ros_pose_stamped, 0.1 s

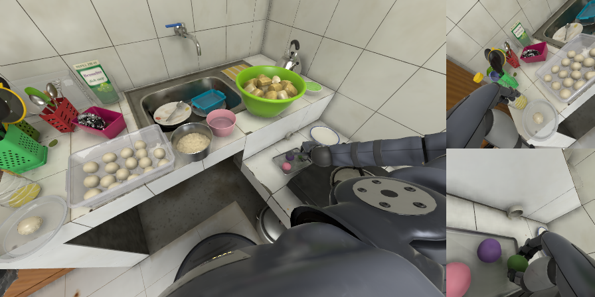R 337 -561 32, -3 -24 -97, 81 -57 12, 20, tips 22 34 125, 21 69 126, 4 68 126, -10 38 59, -21 38 54. L 322 351 423, 0 0 -100, -100 0 0, 96, tips 15 12 123, 21 -106 124, 4 -106 125, -13 -107 122, -28 -104 102. Head -24 52. Camera 119 -31 632, 56 -25 -79, -41 -91 0
right_pose: {position: {x: 0.3372, y: -0.5610, z: 0.0324}, orientation: {x: 0.885, y: 0.450, z: -0.067, w: 0.102}}
right_gripper: {position: 0.0196}
right_thumb: {thumb_x: 0.0222, thumb_y: 0.0338, thumb_z: 0.1247}
right_index: {index_x: 0.0215, index_y: 0.0688, index_z: 0.1259}
right_middle: {middle_x: 0.0043, middle_y: 0.0680, middle_z: 0.1255}
right_ring: {ring_x: -0.0096, ring_y: 0.0375, ring_z: 0.0593}
right_little: {little_x: -0.0210, little_y: 0.0377, little_z: 0.0545}
left_pose: {position: {x: 0.3222, y: 0.3513, z: 0.4233}, orientation: {x: 0.707, y: -0.707, z: 0.000, w: 0.000}}
left_gripper: {position: 0.0960}
left_thumb: {thumb_x: 0.0150, thumb_y: 0.0120, thumb_z: 0.1231}
left_index: {index_x: 0.0211, index_y: -0.1057, index_z: 0.1242}
left_middle: {middle_x: 0.0040, middle_y: -0.1062, middle_z: 0.1253}
left_ring: {ring_x: -0.0126, ring_y: -0.1069, ring_z: 0.1215}
left_little: {little_x: -0.0282, little_y: -0.1044, little_z: 0.1022}
head: {pan: -0.420, tilt: 0.907}

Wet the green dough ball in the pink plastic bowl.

right_pose: {position: {x: 0.3371, y: -0.5587, z: 0.0591}, orientation: {x: 0.885, y: 0.450, z: -0.067, w: 0.103}}
right_gripper: {position: 0.0043}
right_thumb: {thumb_x: 0.0216, thumb_y: 0.0378, thumb_z: 0.1238}
right_index: {index_x: 0.0214, index_y: 0.0658, index_z: 0.1253}
right_middle: {middle_x: 0.0043, middle_y: 0.0670, middle_z: 0.1252}
right_ring: {ring_x: -0.0099, ring_y: 0.0377, ring_z: 0.0592}
right_little: {little_x: -0.0207, little_y: 0.0380, little_z: 0.0549}
left_pose: {position: {x: 0.3219, y: 0.3517, z: 0.4232}, orientation: {x: 0.707, y: -0.707, z: 0.000, w: 0.000}}
head: {pan: -0.418, tilt: 0.907}
